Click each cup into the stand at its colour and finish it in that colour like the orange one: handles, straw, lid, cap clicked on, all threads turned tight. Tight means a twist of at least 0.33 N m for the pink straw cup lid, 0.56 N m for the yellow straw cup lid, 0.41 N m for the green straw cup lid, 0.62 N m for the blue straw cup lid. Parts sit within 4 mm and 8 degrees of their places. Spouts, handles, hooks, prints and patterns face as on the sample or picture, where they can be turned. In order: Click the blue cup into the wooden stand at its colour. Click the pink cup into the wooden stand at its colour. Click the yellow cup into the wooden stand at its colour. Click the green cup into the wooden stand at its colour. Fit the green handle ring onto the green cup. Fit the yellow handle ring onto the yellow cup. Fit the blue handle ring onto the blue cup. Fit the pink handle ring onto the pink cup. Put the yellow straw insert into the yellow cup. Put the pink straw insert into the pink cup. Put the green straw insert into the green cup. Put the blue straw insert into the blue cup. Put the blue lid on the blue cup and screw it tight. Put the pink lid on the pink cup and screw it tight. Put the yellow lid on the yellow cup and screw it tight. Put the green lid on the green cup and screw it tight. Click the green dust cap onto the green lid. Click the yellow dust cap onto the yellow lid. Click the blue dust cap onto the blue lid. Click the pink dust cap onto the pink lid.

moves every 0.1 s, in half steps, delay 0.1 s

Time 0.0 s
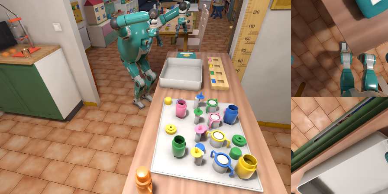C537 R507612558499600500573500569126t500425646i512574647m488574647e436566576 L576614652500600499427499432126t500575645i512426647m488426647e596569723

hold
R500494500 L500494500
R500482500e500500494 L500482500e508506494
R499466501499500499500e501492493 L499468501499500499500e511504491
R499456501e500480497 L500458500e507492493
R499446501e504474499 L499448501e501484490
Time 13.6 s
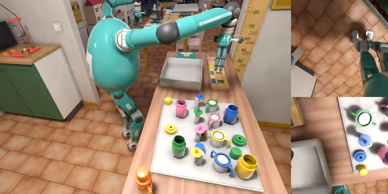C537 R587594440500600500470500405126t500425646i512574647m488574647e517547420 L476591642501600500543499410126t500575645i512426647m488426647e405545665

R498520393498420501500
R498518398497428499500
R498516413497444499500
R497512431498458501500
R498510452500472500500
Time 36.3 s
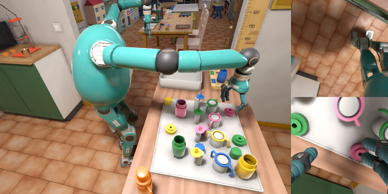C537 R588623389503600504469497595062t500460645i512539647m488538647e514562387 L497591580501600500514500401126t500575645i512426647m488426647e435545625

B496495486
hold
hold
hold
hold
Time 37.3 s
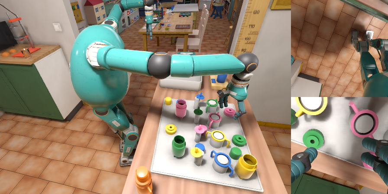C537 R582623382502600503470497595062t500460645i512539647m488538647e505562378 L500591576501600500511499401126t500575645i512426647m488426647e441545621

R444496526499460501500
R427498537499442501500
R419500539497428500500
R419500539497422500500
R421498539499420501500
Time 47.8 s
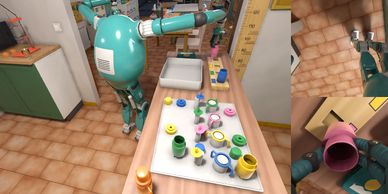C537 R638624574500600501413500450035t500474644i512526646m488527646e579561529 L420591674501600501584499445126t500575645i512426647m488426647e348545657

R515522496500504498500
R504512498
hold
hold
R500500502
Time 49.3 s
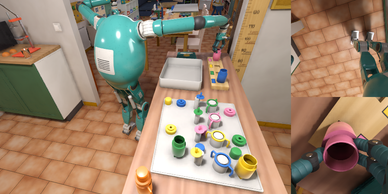C537 R641633574498600500412499452035t500474644i512526646m488527646e580566534 L420591674501600500584499445126t500575645i512426647m488426647e348545657

R500510500
R500510500
hold
R500500500
hold
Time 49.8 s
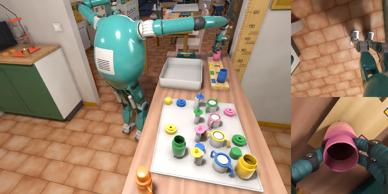C537 R641634574499600500412499452035t500474644i512526646m488527646e580566534 L420591674501600500584499445126t500575645i512426647m488426647e348545657

hold
hold
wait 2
R500510498
R500518498
R498524500
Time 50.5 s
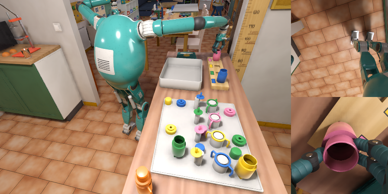C537 R641634574499600500412499452035t500474644i512526646m488527646e580566534 L420591674501600501584499445126t500575645i512426647m488426647e348545657

R500530500
R500532500
R500532500t500536482i500471489m500470489
R500534500
R500532500
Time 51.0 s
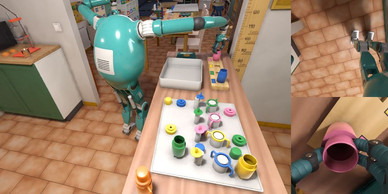C537 R641634574499600500412499452035t500474644i512526645m488526645e580567534 L420592674501600500584499445126t500575645i512426647m488426647e348545657

R500522500
R500510500
R500502500
R500498500
R500496500
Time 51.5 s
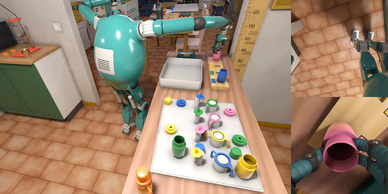C537 R641634574498600500412498452035t500474644i512526646m488526646e580567534 L420592674501600500584500445126t500575645i512426647m488426647e348545657

hold
hold
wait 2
R498500500t500528488i500477492m500477492
Rt500510497i500492498m500492498
Rt500499500i500501500m500501500
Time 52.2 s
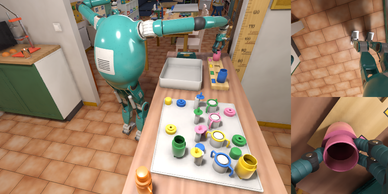C537 R641634574499600500412499452035t500474644i512526646m488527646e580566533 L420591674501600501584500445126t500575645i512426647m488426647e348545657

Rt500498500i500502500m500502500
Rt500497500i500503500m500503500
R500502500t500497500i500504500m500504500
Rt500493500i500508500m500507500
Ri500506500
Rt500495501
R500500500t500495501i500504500m500504500 L500500500
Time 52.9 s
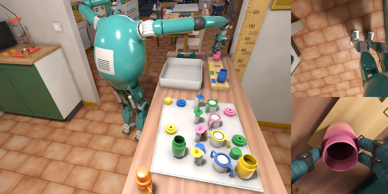C537 R641634574499600500412499452051t500466644i512534646m488534646e580566533 L420591674501600501584499445126t500575645i512426647m488426647e348545657

R500492500t500496501i500504501m500504501
R500480500
R500464500t500498500m500502500
R500454500i500501500
R500460500
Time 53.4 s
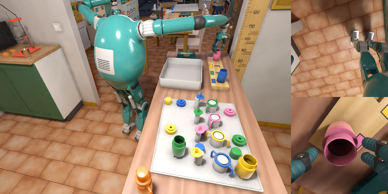C537 R641630574499600500412499452061t500461646i512539647m488539647e579565533 L420591674501600501584499445126t500575645i512426647m488426647e348545657

R500474500
R500488500
R500496500
hold
hold
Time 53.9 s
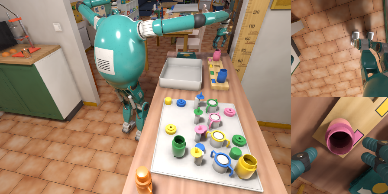C537 R641623574499600500412499452062t500460645i512539647m488539646e579562533 L420591674501600501584499445126t500575645i512426647m488426647e348545657

B499500499
B494497494
B483491484
B470484473
B459479464
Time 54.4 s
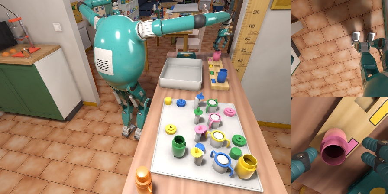C537 R641623563498600499411498455062t500460645i512539647m488539646e578562527 L423592671501600500582499442126t500575645i512426647m488426647e350545655

B451476457
B447474452
B446474450
B447474452
B452476457
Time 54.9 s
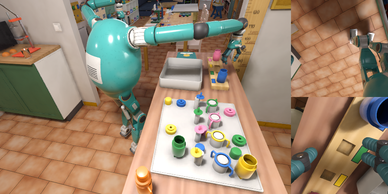C537 R633623498498600500404499471062t500460645i512539647m488539646e566562476 L438591641501600500571500429126t500575645i512426647m488426647e362545641

B459480463
B469485472
B481491483
B493496493
B497496495
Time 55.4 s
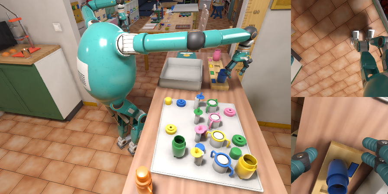C537 R622623457499600501402499482062t500460645i512539647m488539646e551562439 L443591621501600501563500422126t500575645i512426647m488426647e369545628

B493491490
B485485483
B478479476
B473473470
B469470466
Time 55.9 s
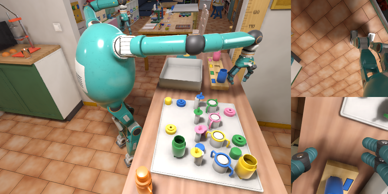C537 R617623432499600500401499489062t500460645i512539647m488539646e544562417 L450591608501600500557499418126t500575645i512426647m488426647e377545619

B467468464
B466467462
B466466462
B467468463
B469470465
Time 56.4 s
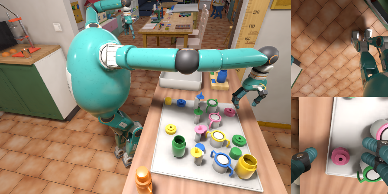C537 R601623381499600501400499503062t500460645i512539647m488539646e527562377 L461591579501600500544500410126t500575645i512426647m488426647e390545601

B473473469
B477477474
B483483480
B489489486
B495494493
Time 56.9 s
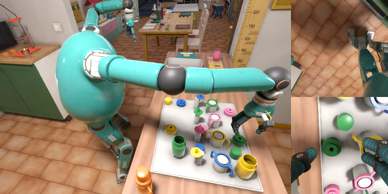C537 R586623350499600501401499512062t500460645i512539647m488539646e513562353 L465591559501600500536500407126t500575645i512426647m488426647e397545588

hold
hold
hold
hold
hold
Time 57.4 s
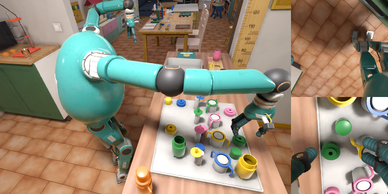C537 R586623349499600501401499512062t500460645i512539647m488539646e512562352 L466591559501600500536499407126t500575645i512426647m488426647e397545588

hold
hold
R494500485500504500500
R483500466500510500500
R470498437500522500500
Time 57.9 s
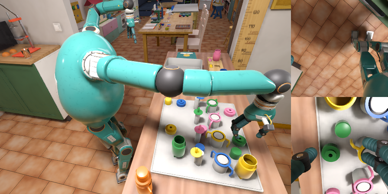C537 R585623347499600501401499515062t500460645i512539647m488539646e512562352 L466591559501600500536499407126t500575645i512426647m488426647e397545588

R460500415499534498500
R457500405499540498500
R456500408500538500500
R464498422500532500500
R472498440499524498500
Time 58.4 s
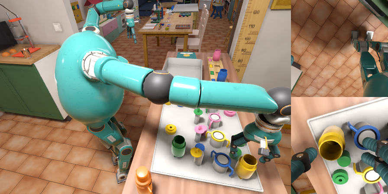C537 R574623324500600501411499545062t500460645i512539647m488539646e503560342 L465591559501600500536499407126t500575645i512426647m488426647e397545588

R481500458499514498500
R488500475498506501500
R494500489
R498500496
R499500498500500500500
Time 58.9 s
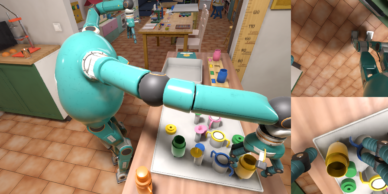C537 R571623316500600500415500553062t500460645i512539647m488539646e500560339 L465591559501600500536499407126t500575645i512426647m488426647e397545588

hold
R501502502
R508506510
R518510520
R530518534
